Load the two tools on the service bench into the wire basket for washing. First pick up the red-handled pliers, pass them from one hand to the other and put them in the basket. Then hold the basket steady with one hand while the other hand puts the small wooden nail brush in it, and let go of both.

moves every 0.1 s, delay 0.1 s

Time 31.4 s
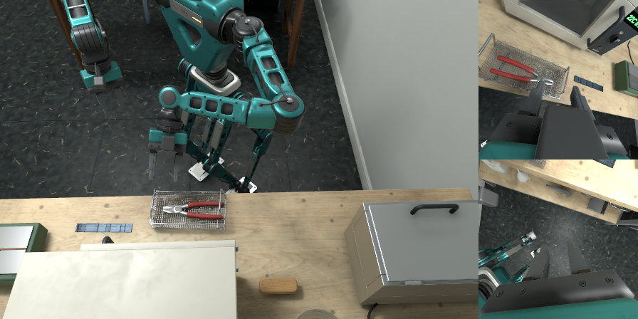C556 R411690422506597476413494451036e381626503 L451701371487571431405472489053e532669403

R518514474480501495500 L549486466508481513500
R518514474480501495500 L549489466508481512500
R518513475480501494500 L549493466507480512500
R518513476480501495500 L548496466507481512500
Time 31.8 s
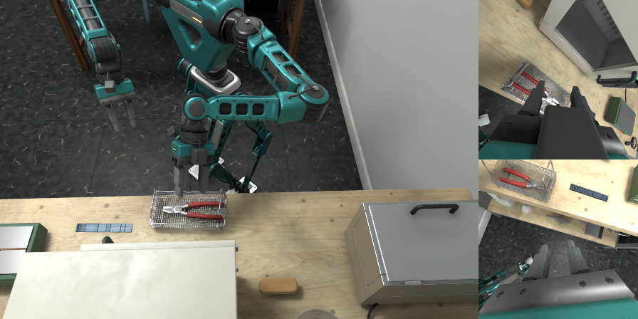C556 R419697410513585449411487456036e381629502 L472695356492577436419458460053e547666409

R515510479483501496500 L541500471506484511500
R512507484487500496500 L533503478505487509500
R510508487489500497500e501511491 L528503480504488507500
R513509486488500497500e479540491 L530505478505488507500
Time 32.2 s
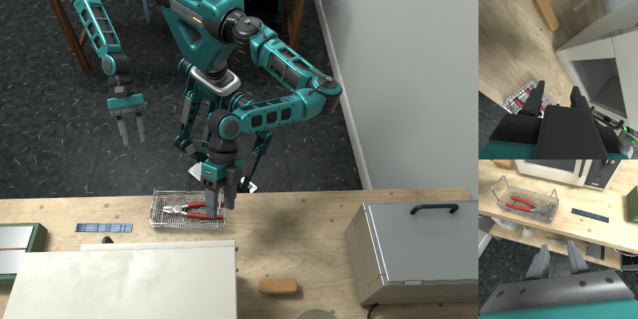C556 R426702401518567428410482460036e387629496 L492695343494582443441451436053e555664415

R514509481485500496500e467567492 L536510474506486509500
R514509476482501495500e475576492 L541515472506483511500
R515510472481501495500e490577491 L544518470507482512500
R516511471483501496500e503572491 L545521468507482512500e500499500
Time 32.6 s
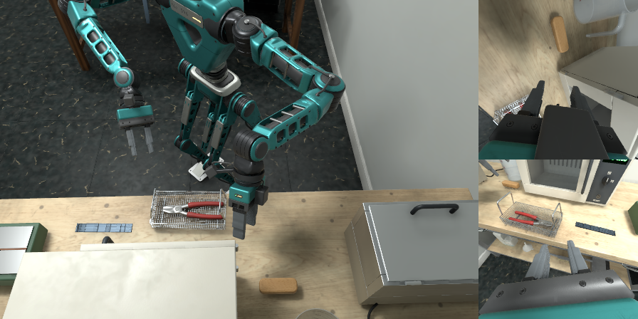C556 R432706394521551417409480464036e378651493 L505699333494585448462450422053e556664416

R515510472487501497500e512572495 L543523468506483511500e491503493
R512509475491500498500e519575499 L539524470506484510500
R506508479494500499500e521558501 L529525474505488508500
R504506483e520532498 L519525478503491505500
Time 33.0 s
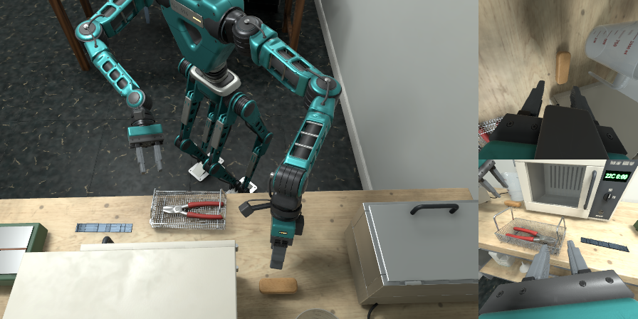C556 R438711381523533408407479469036e385687491 L526710318491589456495456410053e551666412

R504504487498500500500 L509521484501495502500
R503503491 L502515491
L499507496500500500500
hold
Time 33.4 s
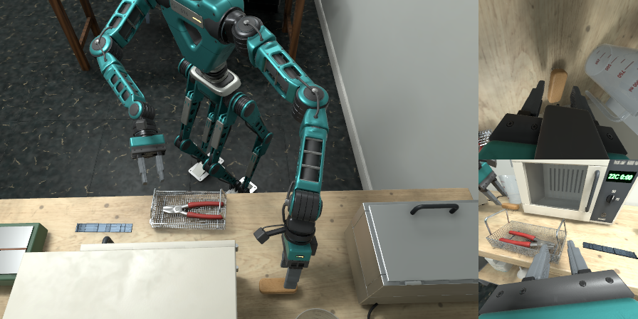C556 R440713376523530407407478470036e390691490 L530718312490590458502458409053e545668409

L500500500
hold
R501501498 L500502499
R503503489 L499510495
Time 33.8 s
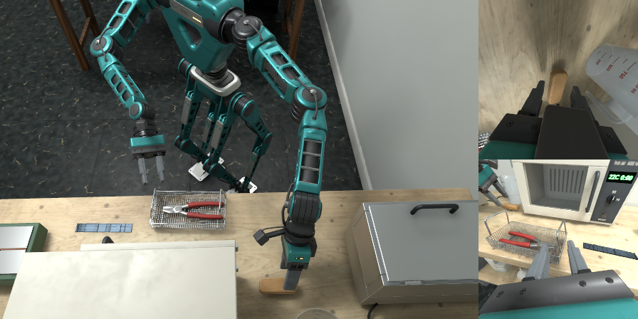C556 R440713376523530407407478470036e390691490 L530718312490590458502458409053e545668408

R505506481 L498517492
R504507480 L497519491
R503505484 L498515493
R502502491 L499508496
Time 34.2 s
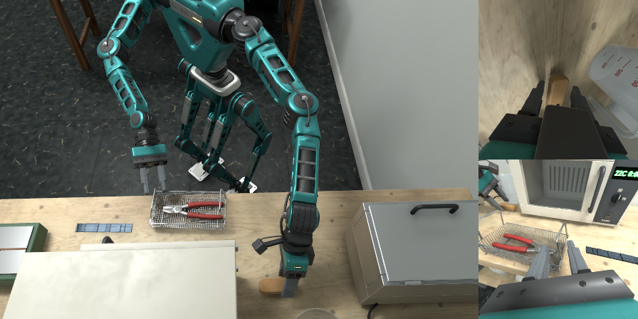C556 R442715368523530407407478470036e396689486 L529725309490590458502458409053e540671406

L500503499
hold
R499500501500500500464 L500499500500500500460
L500499500500500500460
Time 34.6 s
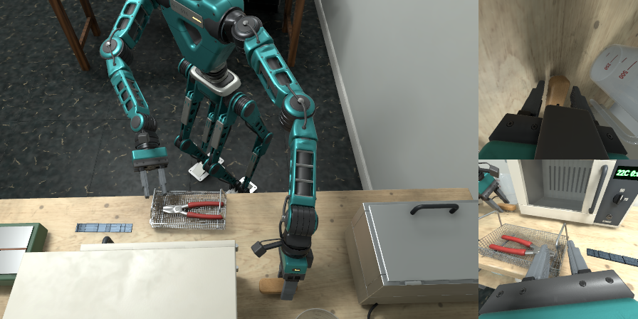C556 R442715367523530407407478470036e399688484 L529727308490590458502458409053e537672405

L500500500500500500460
L501500500500500500460
L500500500500500500460
L499500500500500500490
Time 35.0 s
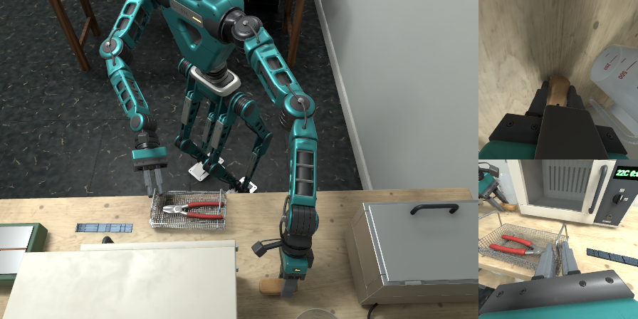C556 R442716367523530407407478470008e399689484 L529727308490590458502458409038e537672405

L500500500500500500490
L500500500500500500490
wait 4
L500490501
L500478502
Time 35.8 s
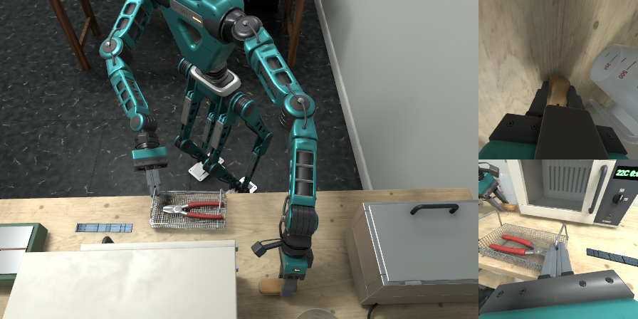C556 R442715367523530407407478470004e399689484 L529727308490590458502458409038e537672405

L499466506
L497459512
L491466523
L485477534
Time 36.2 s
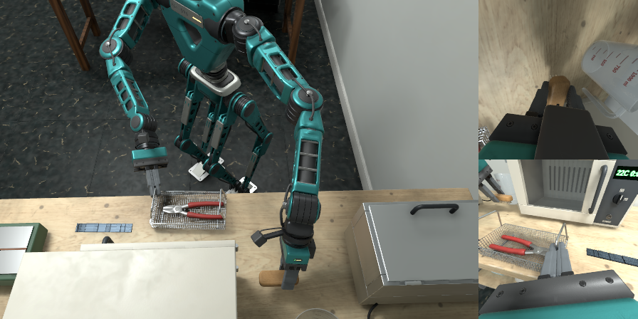C556 R442715367523530407407478470004e399689484 L528711312491590457502457410038e547666410

L476485542
L468487546
L459488543501501500500
L453488538
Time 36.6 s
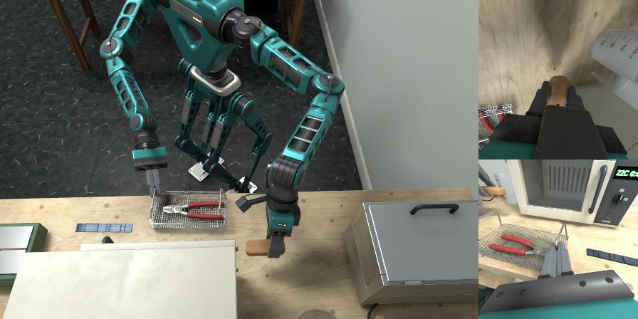C556 R442715367523530407407478470004e399689484 L516704331491590457502457410038e558664418

L447488531501501500500
L444489525500501501500
L442493524500501501500
Re500501500 L443498526e476500483
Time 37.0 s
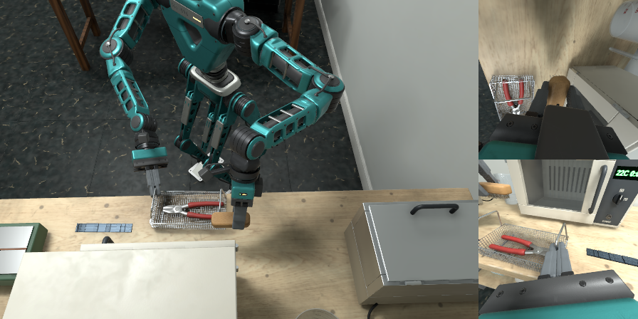C556 R442715367523530407407478470004e399689484 L493699344490590457501457410038e552665413

L446503527500501500500
L449507526
L460516522501501500500
L471521516
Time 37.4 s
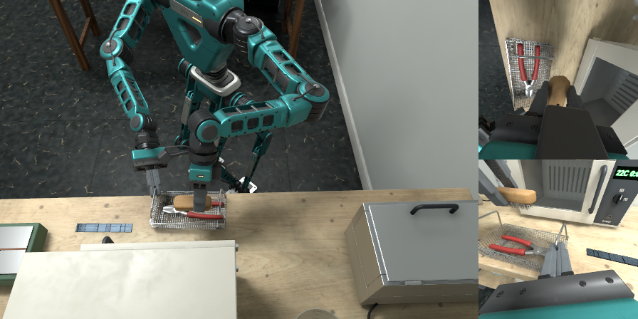C556 R442716367523530407407478470004e399689484 L472700354490590457500457410038e544665408

L484521509
L494517504
L499509501500501501500
hold
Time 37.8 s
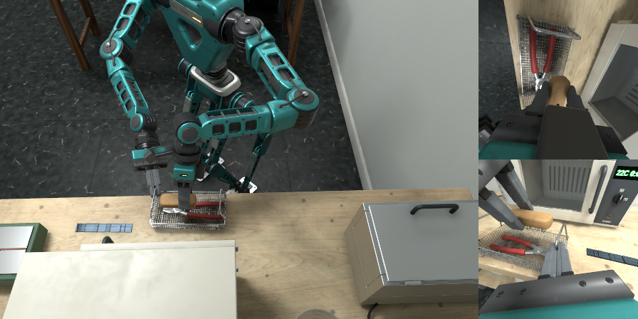C556 R442716367523530407407478470004e399689484 L464709358489590458499458409038e539668406

hold
hold
L497506498499500499500
L494512496498500497500
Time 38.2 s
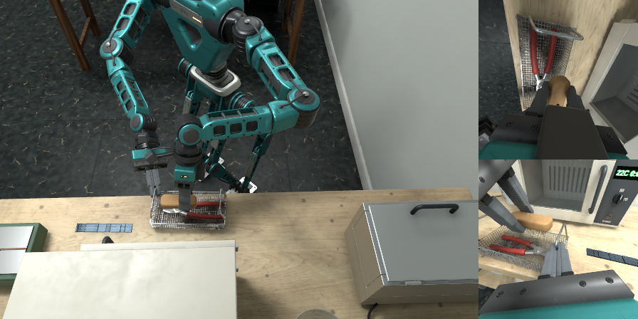C556 R442716367523530407407478470004e399689484 L464709358489590458499458409038e539668406

L492516495498500496500
L492517496498500497500
L492516497499500497500
L493513498499500497500
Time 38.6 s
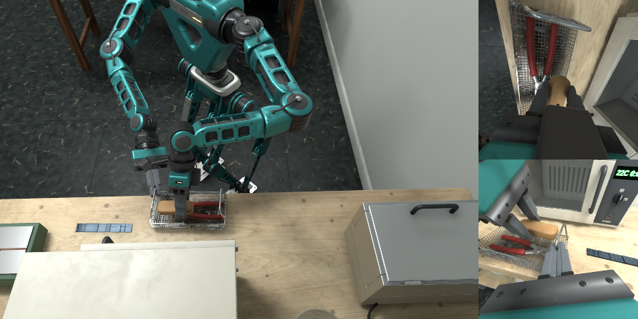C556 R442716367523530407407478470004e399689484 L461716356493589456497455410038e535670404

L495511498499500497500
L496509499500500497510
L497505500500500498509
hold
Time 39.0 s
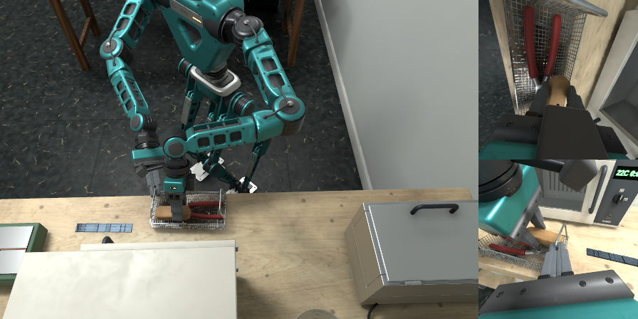C556 R442716367523530407407478470004e399689484 L458721356498589455495455411038e530672402

L500501500
hold
hold
hold
hold
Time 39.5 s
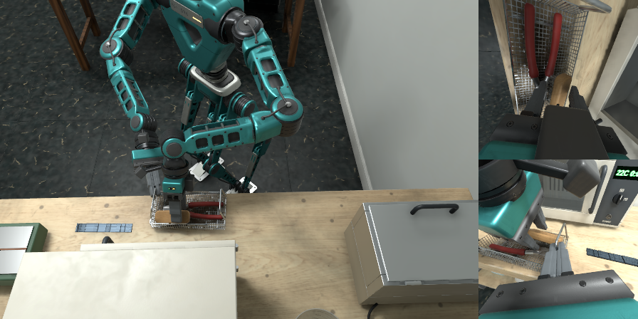C556 R442716367523530407407478470004e399689484 L458721356498589455495455411047e530672402

hold
L501491502
R500500500500500500528 L503481504
L504473506
L504467508e506488501
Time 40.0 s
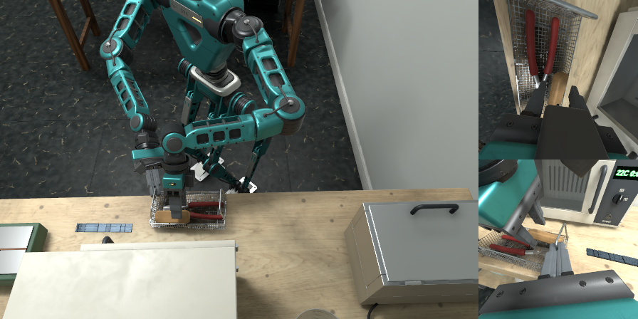C556 R442716367523530407407478470004e399689484 L459716357498589455495455411047e531671402

L504462509500501499500e503485500
R500500501 L504461511500503498489
R498497508e490499504 L501469511498507496500
R496493517 L497480511496511493500
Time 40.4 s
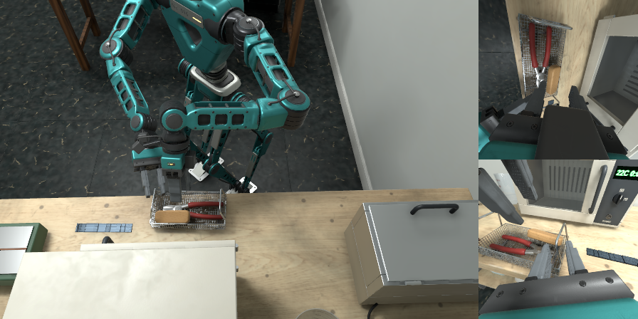C556 R441715369523530407407478470032e397689485 L461698362498589454488454412041e533664403

R492488529 L493491511494516490500
R487486538 L491499511493520488500
R479486544 L489501511492522487500
R473489547e456500535 L488501511492523486500
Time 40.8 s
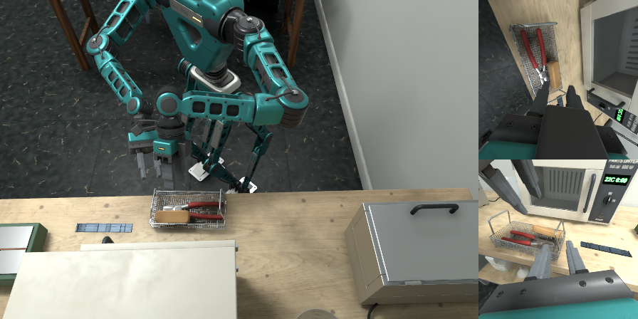C556 R435709384522530407407478470032e381691496 L457696367498584445457450425036e530663402

R469492547e459501539 L488501511492523486500
R467493546e465507544 L489502512492523487500
R467494545e471512548 L489502512492523487500
R468494543e475507547 L488501512492522486500
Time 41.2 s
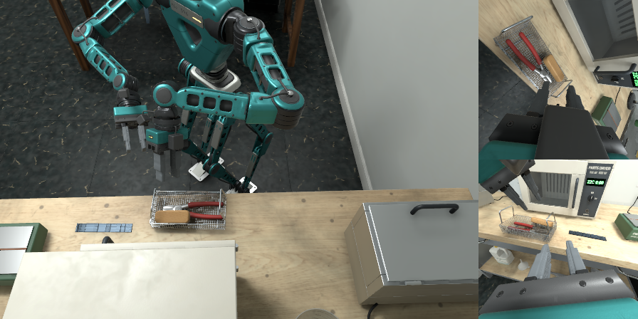C556 R421706404522530407407478470032e365694515 L452697372494577437424455453036e528663401

R473495537e481504541 L487502512492522486500
R479496530e487503534 L488502512492522487500
R485497521 L489504509493520489500
R490498514 L490507505494517490500
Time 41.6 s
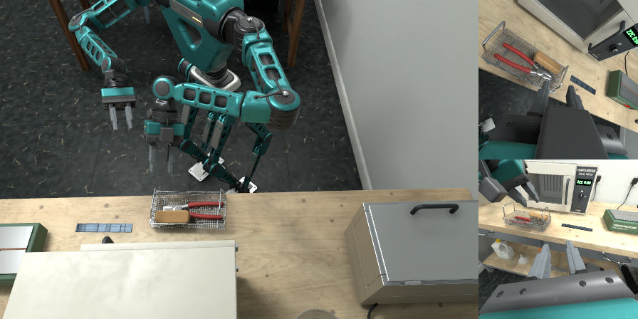C556 R412704417523530407407478470032e360695527 L447698376488571431408467482036e526663401

R495500506 L491515499496513492500
R498500501 L492520494497509495500
L494519491498505497500
R500500500 L497514492
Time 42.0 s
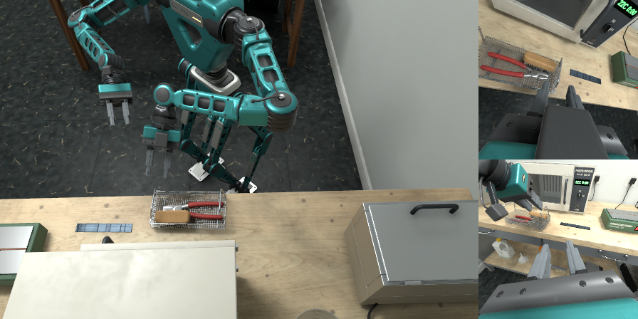C556 R410704420523530407407478470032e358694532 L444704375483569429403476500036e525665401

L499507496
hold
L500500500
hold
L500501499
L499504495
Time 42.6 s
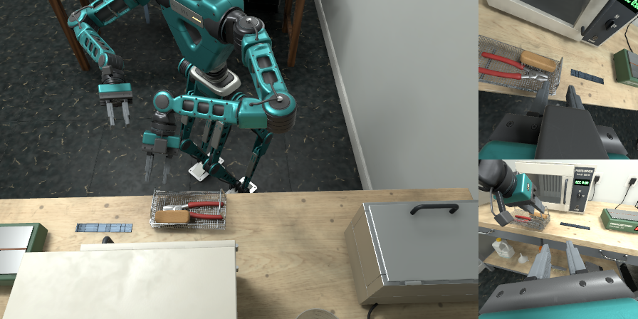C556 R410704420523530407407478470032e358694532 L443707373483569429403477501036e525666401

L498508491
L497511489
L497513488
L498511490
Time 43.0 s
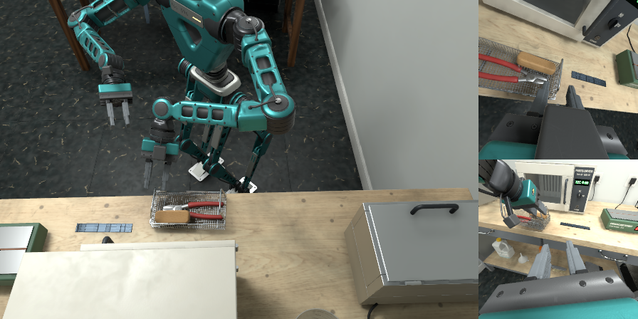C556 R410704420523530407407478470032e358694532 L442711369483569429403477501036e524667400

L498507492
hold
L500501499
hold
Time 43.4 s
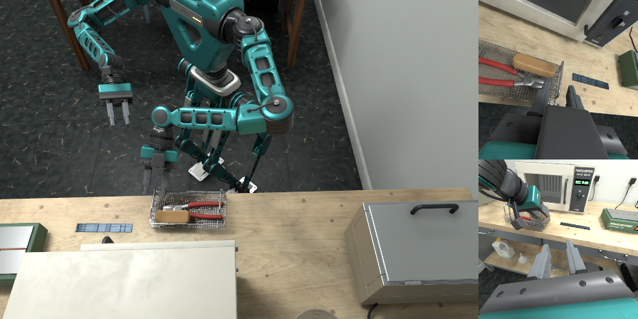C556 R410704420523530407407478470032e358694532 L441714367483569429403477501036e524668400

L500500500500500500464
hold
hold
hold
hold
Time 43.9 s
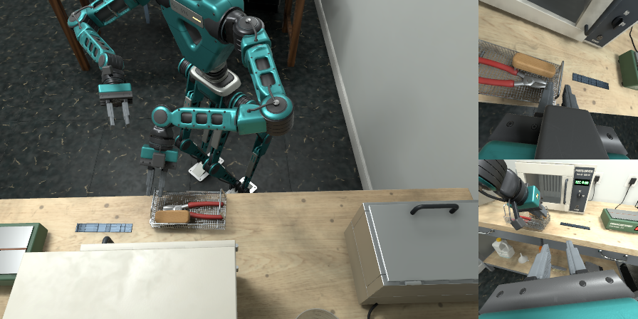C556 R410704420523530407407478470032e358694532 L441714367483569429403477501016e524668400

hold
hold
hold
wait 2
L500491500
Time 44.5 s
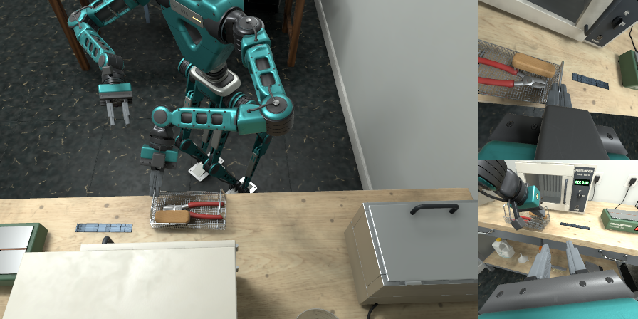C556 R410704420523530407407478470032e358694532 L441714367483569429403477501004e524668400

L502482499500499500500
L510478494499495500500
L519482488499490499500
L528489481499484499500
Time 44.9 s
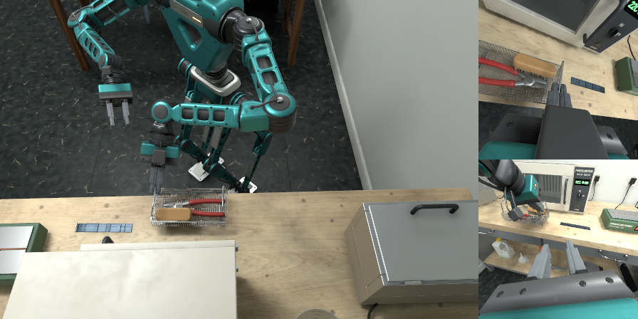C556 R410704420523530407407478470032e358694532 L445707364488569429403475493004e526666401

L535495477499480498500
L539499475500477498500
L541499475500477499500
L540499475499477499500
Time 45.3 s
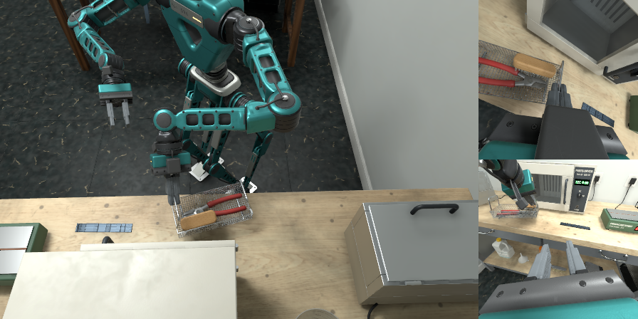C556 R410704420523530407407478470032e358694532 L460706355509569429409476466004e528666401

L540499476499477498500
L539499476500477498500e501498500
L540499476500477499500e498496499
L539498477500477499500
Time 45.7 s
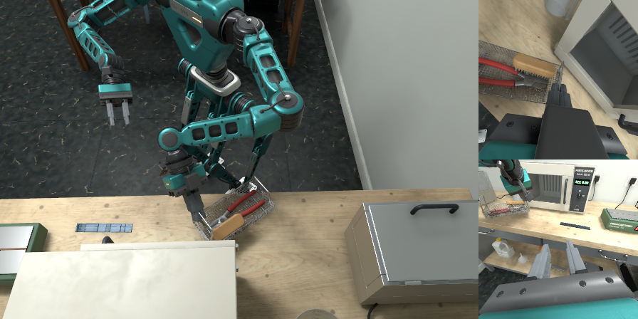C556 R410704420523530407407478470032e358694532 L477706344533569436427476436004e529666402

L538499478500478498500
L535500480500480498500
L531501483500482499500
L521507488500487499500
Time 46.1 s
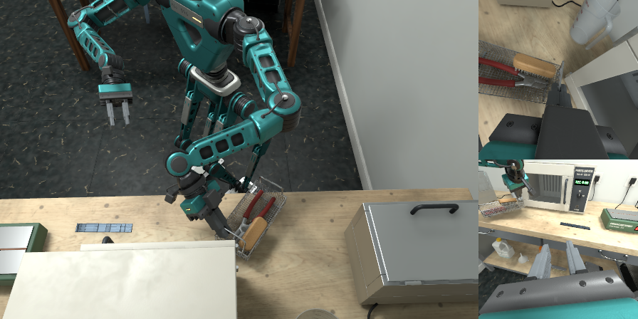C556 R410704420523530407407478470032e358694532 L495706333553569451454475415004e527666401

L512513493501492499500
L505515498
L502514500501500498528
L500508501
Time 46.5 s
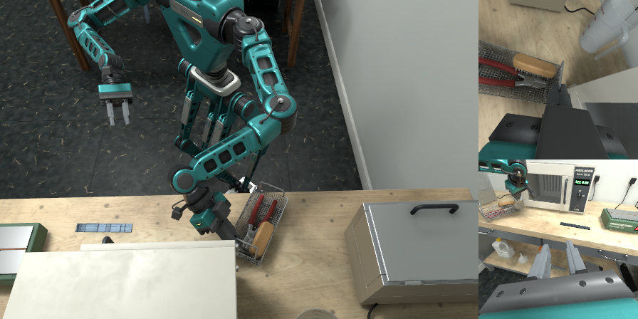C556 R410704420523530407407478470032e358694532 L499713331557569455460476412006e525668401

hold
hold
hold
hold
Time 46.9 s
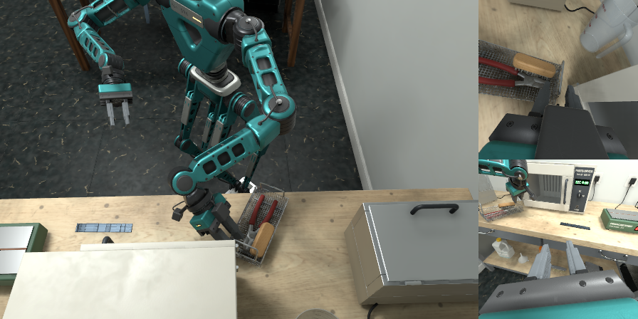C556 R410704420523530407407478470032e358694532 L499713332558568455460477412032e525668401

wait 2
L495493504
L489486508
L483477515
L479471523
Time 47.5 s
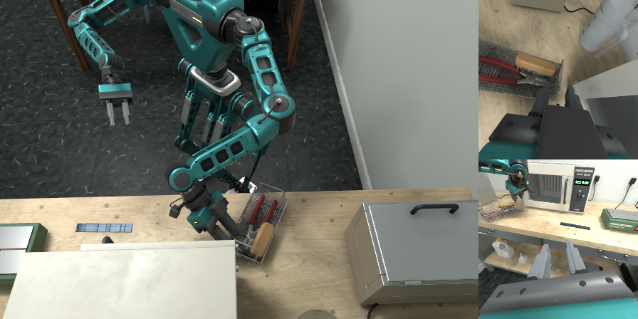C556 R410704420523530407407478470032e358694532 L496710333558568455459477412032e524667400

L478469531
Re500500500 L479471535e496481500
L482475533e497471501
L487480528500499500500e495466502
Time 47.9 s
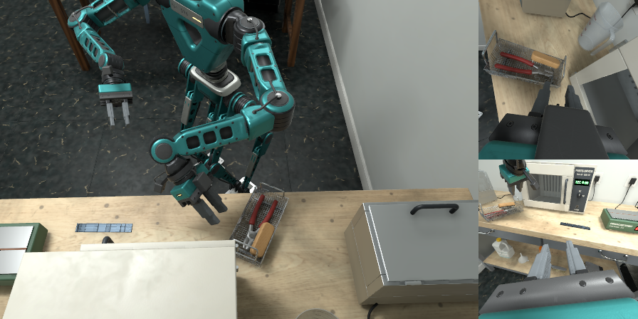C556 R410704420523530407407478470032e358694532 L487698346557568455459476412032e523662400

L492486521e496471503
L495491513e498481503
L497496506
L499499502
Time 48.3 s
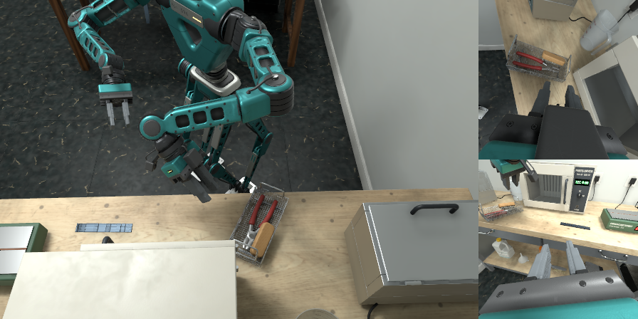C556 R410704420523530407407478470032e358694532 L482691355558568455460476412032e521650401

hold
hold
hold
hold
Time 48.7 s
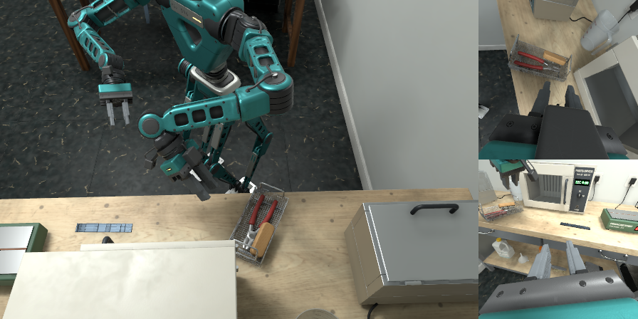C556 R410704420523530407407478470032e358694532 L482690356558568455460476412032e521650401

hold
hold
hold
hold
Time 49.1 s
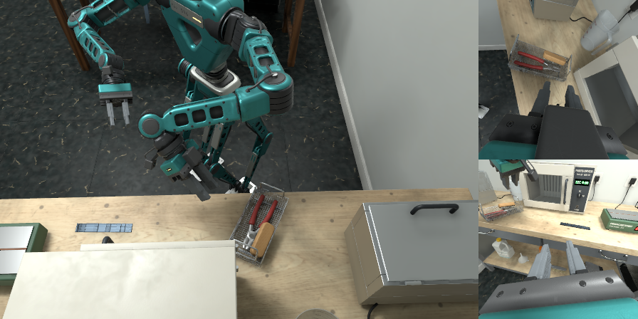C556 R410704420523530407407478470032e358694532 L482691356558568456460476411032e521650401

done
